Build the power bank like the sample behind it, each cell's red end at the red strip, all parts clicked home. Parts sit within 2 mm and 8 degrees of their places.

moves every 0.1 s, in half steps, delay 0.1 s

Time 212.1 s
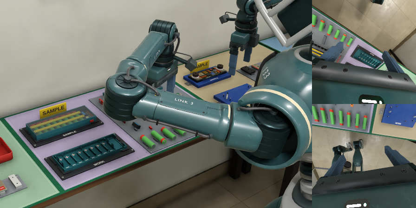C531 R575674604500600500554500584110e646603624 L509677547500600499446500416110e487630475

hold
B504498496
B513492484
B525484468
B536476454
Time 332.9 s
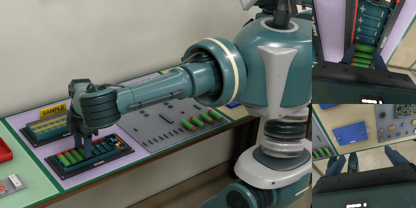C531 R609679662499600498582501558110e681638654 L453726553501600499559499419048e472644486

L542468524500500500527
L564476537
L582486547
L598492555e475514539
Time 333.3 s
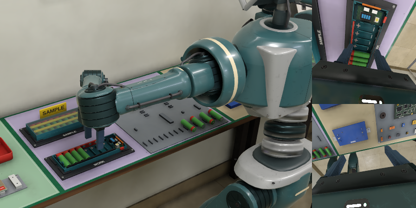C531 R609679662499600499582501558110e681638654 L463721559501600499559499419065e472644487

L611492561e470518559
L616492563
L618498564
L616500563
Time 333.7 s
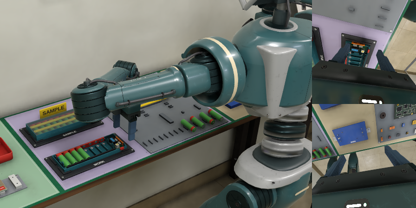C531 R609679662500600499582501558110e681638654 L487719572500600499559499419075e466648499

L616500563
L618502564e491542637
L616504563e505540644
L618508564
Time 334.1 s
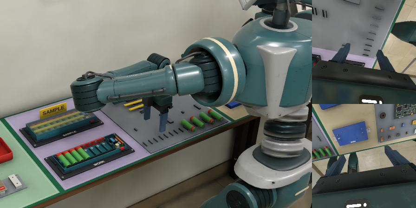C531 R609679662500600499582501558110e681638654 L515719587500600499559499419075e462659533

L612510562
L595510551
L573512539
L545514526
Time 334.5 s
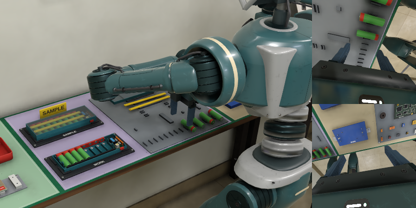C531 R609679662500600499582501558110e681638654 L534721597500600498559499419075e471667557

L528514515
L514508507
hold
hold
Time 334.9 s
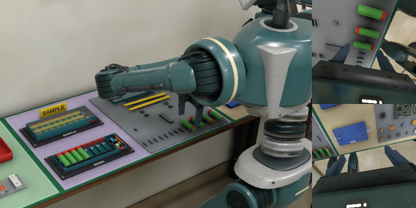C531 R609679662499600498582501558110e681638654 L538723599500600499559499419075e474669561

hold
L499508502
L499516502
L498522499
L498524499
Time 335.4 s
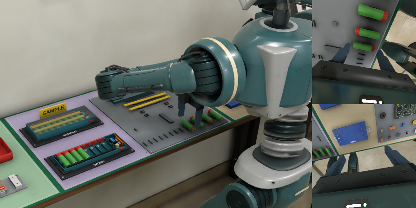C531 R609679662499600498582501558110e681638654 L538725600500600499559499419075e474670561

L500516500
hold
hold
L500500500502500501460
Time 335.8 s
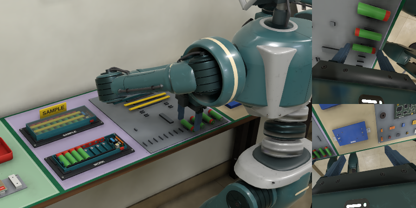C531 R609679662499600498582501558110e681638654 L538728600500600499559499419075e474671560

L500500500502500501460
L500500500500500500460
L500500500498500499460
L500500500500500500490
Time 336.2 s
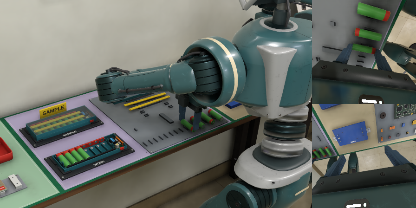C531 R609679662499600498582501558110e681638654 L538728600500600499559499419063e474671560

L500500500500500500490
L500500500500500500490
hold
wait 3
L500478500
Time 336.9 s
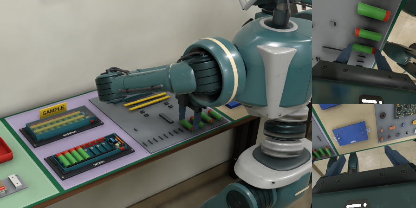C531 R609679662499600498582501558110e681638654 L538728600500600499559499419063e474671560

L496458498500496500500
L484458492500480500500
L468472483500458500500
L447482471500432500500
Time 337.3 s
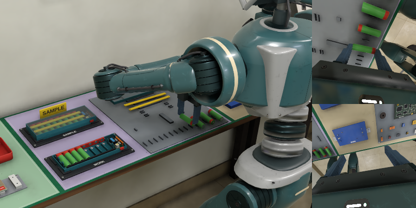C531 R609679662499600498582501558110e681638654 L535720598500600499570500429063e471668557

L432486461500412500500
L416490454500400500500
L407492449498400499500e469474382
L403494448498402499500e477464379
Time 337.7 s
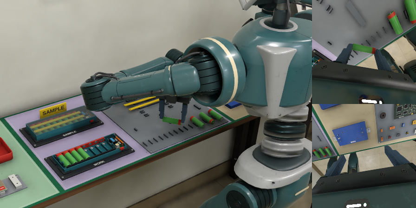C531 R609679662499600498582501558110e681638654 L518718589501600500599499489063e464665535

L403496448499402502500
L405498449499402502500
L403498448500400500500
L403500448500400500500
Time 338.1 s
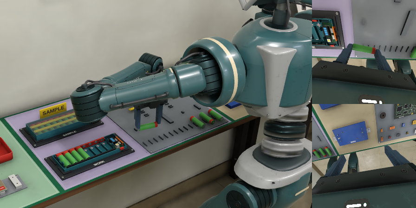C531 R609679662499600498582501558110e681638654 L500717579501600499586499550063e463660516

L403502448497402501500
L403502448497402501500
L403504448499402502500
L403506448499402502500
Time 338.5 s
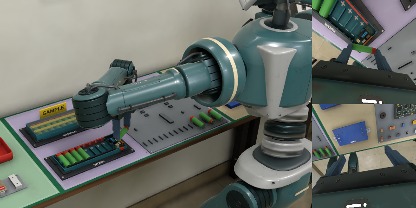C531 R609679662499600498582501558110e681638654 L477718567501600499522500598063e468649493

L407510449500404500500
L421512456500406500500
L442512468499414502500
L463512480499438502500
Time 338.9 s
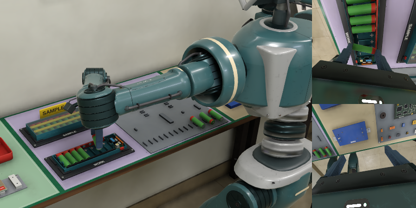C531 R609679662499600498582501558110e681638654 L462720559502600500462501593063e471644487

L478512490500464500500
L492508494500484500500
hold
hold
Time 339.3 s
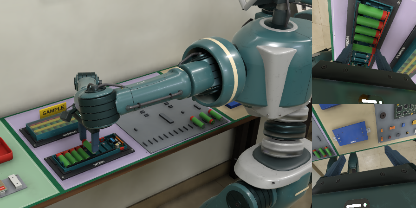C531 R609679662499600498582501558110e681638654 L458722556501600500441501581063e472644486

hold
L500506500
L500512500
L501512498
L501508498
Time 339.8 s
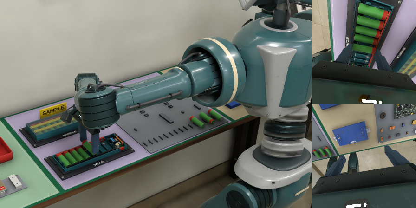C531 R609679662499600498582501558110e681638654 L458723556501600500441501581063e472644486

L501508498
L501510498
L500512500
L499512502
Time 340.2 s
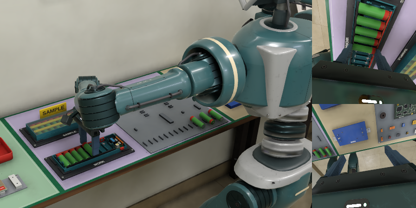C531 R609679662499600498582501558110e681638654 L458725556501600500441501581063e472644487

hold
hold
hold
L500500500500500500510
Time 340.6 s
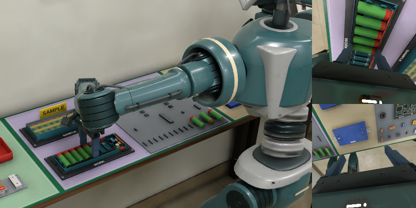C531 R609679662499600498582501558110e681638654 L458727556501600500441501581063e472645487

L500500500500500500505
hold
hold
L500494500
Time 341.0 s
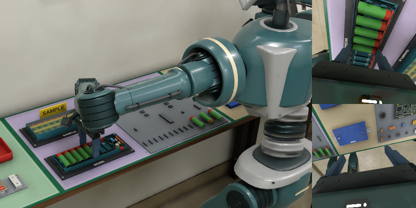C531 R609679662499600498582501558110e681638654 L458727556501600500441501581068e472645487

L500486500
L500484500500500500480
hold
L500498500
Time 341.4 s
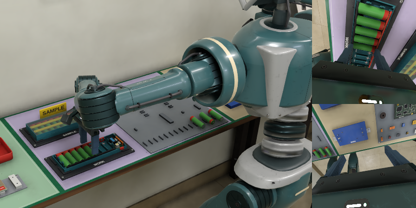C531 R609679662499600498582501558110e681638654 L458724556501600500441501581055e472644487

hold
L500506500
L500516500
L500524500
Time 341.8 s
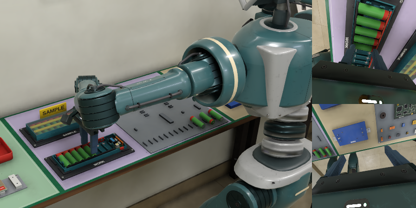C531 R609679662499600498582501558110e681638654 L458726556501600500441501581048e472645487

L500530500
L500534500
hold
hold
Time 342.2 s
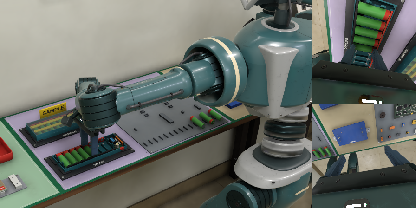C531 R610679662499600499581502558110e681638654 L458726556501600500441501581048e471645487

hold
L500508500
L504486502501502498500
L519474511500520500500
L536470521500542500527
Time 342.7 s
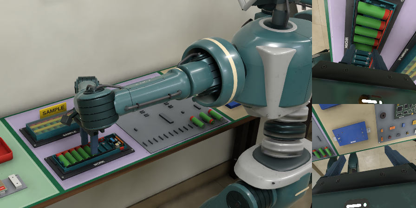C531 R609679662500600498582501558110e681638654 L458725557502600500443501582048e472645487

L559478534500568500500
L575486542500588500500
L592490550500598500500e479524539
L602492557501600498500e475532557
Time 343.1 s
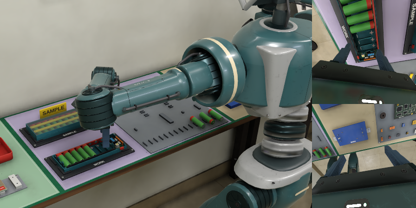C531 R609679662499600499582501558110e681638654 L474720565501600499501501600075e469648492

L606494561501600498500e473540571
L607496559500598500500e474544587
L607496559500598500500
L609498560501600498500
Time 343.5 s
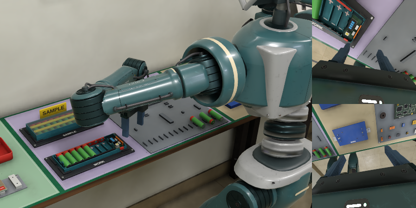C531 R609679662500600499582501558110e681638654 L497719578501600499568500573075e464658511

L607502559501598498500
L607502559501598498500
L607504559500600500500
L609506560500600500500e531524641
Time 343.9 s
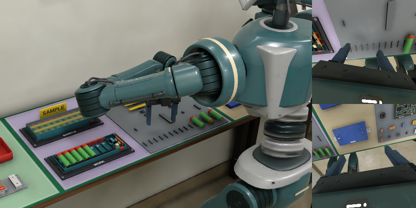C531 R609679662500600499582501558110e681638654 L516719589501600499598500518075e464665531

L606506561501598498500
L603508559501598498500
L588510548501596498500
L565512535503586499500
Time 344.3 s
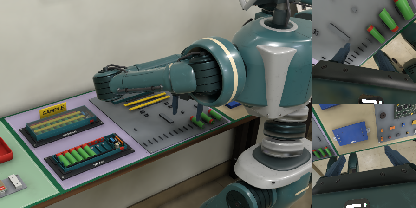C531 R609679662500600499582501558110e681638654 L538721601500600499586499449075e473669559

L543512522501562498500
L524512514501536498500
L512508508501516498500
hold
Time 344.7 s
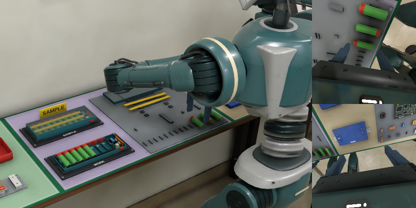C531 R609679662500600498582501558110e681638654 L547723605500600499559499419075e479669571

L500500500500500500500
hold
L500502500
L500508500
L500514500
L498520499
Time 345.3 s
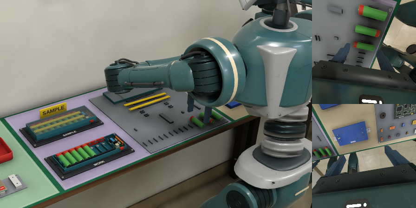C531 R609679662499600498582501558110e681638654 L547724605500600499559499419075e480670570

L499524497
L501516498
L500506500
hold
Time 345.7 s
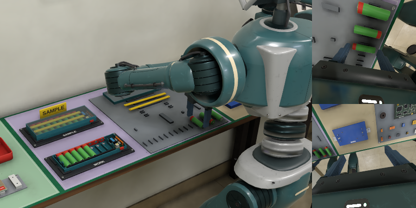C531 R609679662499600498582501558110e681638654 L547728605500600499559499419075e480671570

L500500500500500500460
L500500500500500500460
L500500500500500500460
L500500500500500500490
